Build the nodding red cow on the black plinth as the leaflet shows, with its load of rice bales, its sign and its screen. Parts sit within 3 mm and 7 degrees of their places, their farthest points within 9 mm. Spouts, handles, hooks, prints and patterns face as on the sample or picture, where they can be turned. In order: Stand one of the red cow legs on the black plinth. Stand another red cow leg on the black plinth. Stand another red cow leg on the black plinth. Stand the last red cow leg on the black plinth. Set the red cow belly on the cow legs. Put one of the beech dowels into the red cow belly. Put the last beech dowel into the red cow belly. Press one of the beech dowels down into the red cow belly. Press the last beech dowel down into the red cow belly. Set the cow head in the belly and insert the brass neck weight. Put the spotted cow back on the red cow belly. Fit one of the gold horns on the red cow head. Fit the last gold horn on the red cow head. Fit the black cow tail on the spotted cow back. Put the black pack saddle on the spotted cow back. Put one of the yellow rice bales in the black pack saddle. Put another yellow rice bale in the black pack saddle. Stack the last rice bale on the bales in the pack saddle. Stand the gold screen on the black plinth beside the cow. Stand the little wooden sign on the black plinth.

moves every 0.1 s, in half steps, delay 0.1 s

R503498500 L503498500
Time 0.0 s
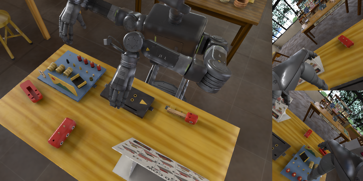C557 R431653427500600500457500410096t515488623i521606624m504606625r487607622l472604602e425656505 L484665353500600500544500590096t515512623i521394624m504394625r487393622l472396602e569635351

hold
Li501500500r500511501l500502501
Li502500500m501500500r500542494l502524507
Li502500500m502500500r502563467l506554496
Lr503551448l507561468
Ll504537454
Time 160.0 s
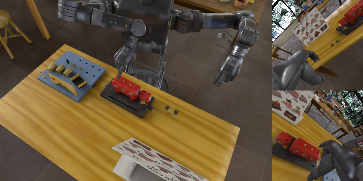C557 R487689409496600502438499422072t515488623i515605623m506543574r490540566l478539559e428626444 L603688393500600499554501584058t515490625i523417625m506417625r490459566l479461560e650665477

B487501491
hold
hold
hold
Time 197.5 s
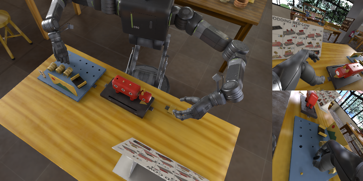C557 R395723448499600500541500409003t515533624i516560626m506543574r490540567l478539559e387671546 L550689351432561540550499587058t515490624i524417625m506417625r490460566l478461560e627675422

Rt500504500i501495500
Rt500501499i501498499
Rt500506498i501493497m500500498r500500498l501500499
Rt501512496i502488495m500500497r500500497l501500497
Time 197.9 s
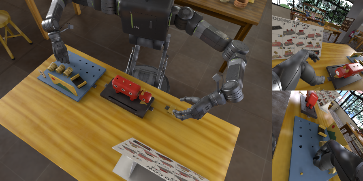C557 R395723448499600500541500409001t515534624i516558625m506543573r490540566l479539559e387671546 L550689351432561540550499587058t515490624i524417625m506417625r490460566l478461560e627675422

Rt501514495i502487495m500500497
Rm500500497r500500497l501500497
Rm500500497r500500497
Rt502512496m500500497r500500497l500500498
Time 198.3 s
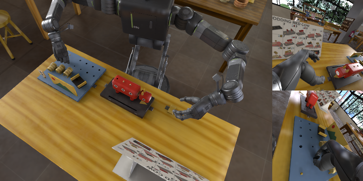C557 R395723448499600500541500409000t515535623i517558625m507544570r490540562l479539556e387671546 L550689351432561540550499587058t515490624i524417625m506417625r490460566l478461560e627675422

Rm500500497r500500497l500500498
hold
R501486502m500500497r500501497l500501498
R501464502
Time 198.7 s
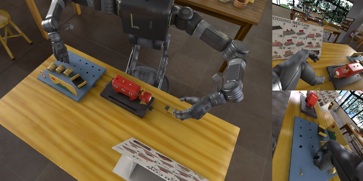C557 R395723448499600500541500409001t515535624i517558625m507544567r490540559l479540553e387671546 L550689351432561540550499587058t515490624i524417625m506417625r490460566l478461560e627675422

R516448492500498500500m500500497l500501498
R545444474502494499500r499501498
R569450456502492499500
R583458447500492500500m500501498r500501499l500501499
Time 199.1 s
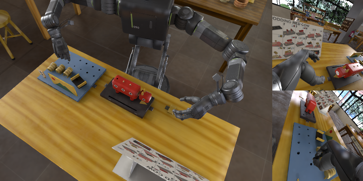C557 R405711442499600501545501411001t516535624i517558625m507544564r490541557l479541552e385669540 L550689351432561540550499587058t515490624i524417625m506417625r490460566l478461560e627674422

R586464445500494500500
R588464444500496500500m500501499r500502499
R587466447500496500500
R589468446e487468409
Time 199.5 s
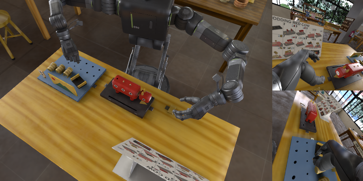C557 R423705430499600501548502412001t516535624i517558625m507545563r490543556l478542551e380664523 L550689351432561540550499587058t515490624i524417625m506417625r490460566l478461560e627674422

R587468447500496500500e494462404
R587468447500496500500e502458399 L501498502
R587468447500494500500e509460399
R587468447e518460398
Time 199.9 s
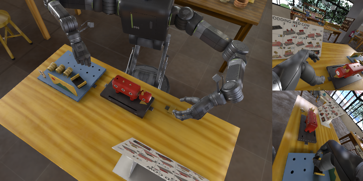C557 R439699420499600502550502414001t516535624i517558625m507545563r490543556l478542551e381656502 L550689351432561540550499587058t515490624i524417625m506417625r490460566l478461560e627675422

R587468447499496498500e527462400
R587468447499496498500e534464400
R589468446499496498500e542462402
R587470447500496500500e546462409
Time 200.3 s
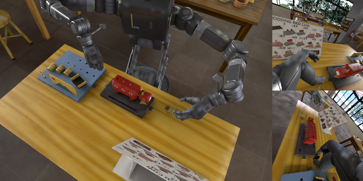C557 R460692407499600502553502415001t516535624i517558625m507545563r490543556l478542551e387648482 L550689351432561540550499587058t515490624i524417625m506417625r490460566l478461560e627675422

R585470448500496500500
R585472448499494498500
R569486459499494498500t503512496
R542510476500494500500
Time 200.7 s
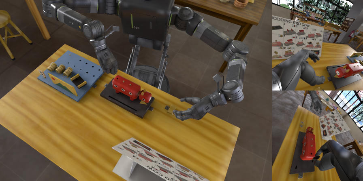C557 R475688397499600502556503417001t516535624i517558625m507545563r490543556l478542551e399643465 L550689350431561540550499587058t515490624i524417625m506417625r490460566l478461560e627675422

R515520490
R502512499
R499500503497500499500
R499498503
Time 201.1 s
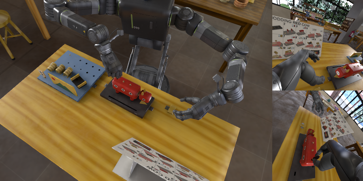C557 R477691396499600502558502418001t517535624i517558625m507545563r490543556l478542551e400644462 L550689351432561540550499587058t515490624i524417625m506417625r490460566l478461560e627675422

hold
hold
hold
R496498505
R496500505
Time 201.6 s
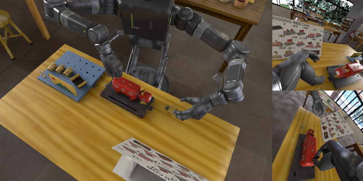C557 R477691396499600502557502418001t517535624i517558625m507545563r490543556l478542551e400644462 L550689351431561540550499587058t515490624i524417625m506417625r490460566l478461560e627675422

hold
hold
hold
R498502504
R498504504501500497500
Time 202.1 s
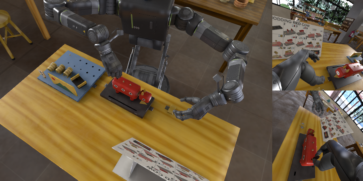C557 R477691396499600502557502418001t517535624i517558625m507545563r490543556l478542551e400644462 L550689351432561540550499587058t515490624i524417625m506417625r490460566l478461560e627675422

R498506504
hold
R499502503
R499502503
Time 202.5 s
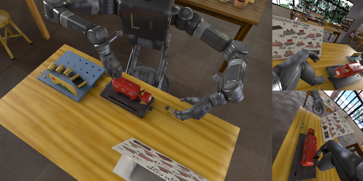C557 R477693396500600502557502418001t517535624i517558625m507545563r490543556l478542551e399645463 L550689351432561540550499587058t515490624i524417625m506417625r490460566l478461560e627675422

R499504503
R498502501
hold
hold
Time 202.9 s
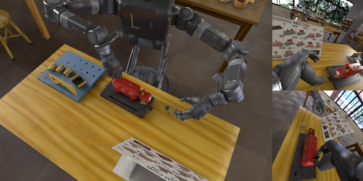C557 R477693396500600502557502418001t517535624i517558625m507545563r490543556l478542551e399645462 L550689351431561540550499587058t515490624i524417625m506417625r490460566l478461560e627675422

hold
R499502503
R498504504e499494503
Re499494503
hold
